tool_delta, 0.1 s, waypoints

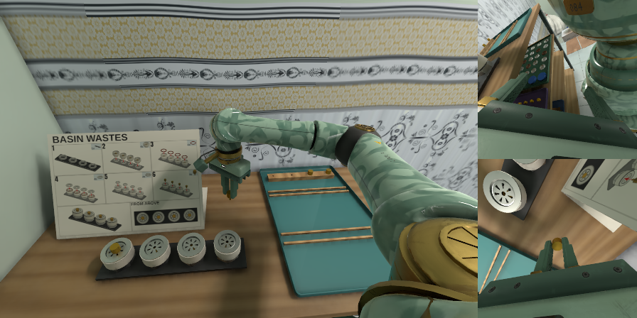R -27 397 433, 0 100 0, -79 0 61, 19. L -142 523 9, 84 45 30, -6 63 -77, 110. Base. Head -43 33. Camera 505, 0 54 84, 100 0 0

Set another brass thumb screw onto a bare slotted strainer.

R548511500500500422492 L500499500500500502500 B500500500 E500502
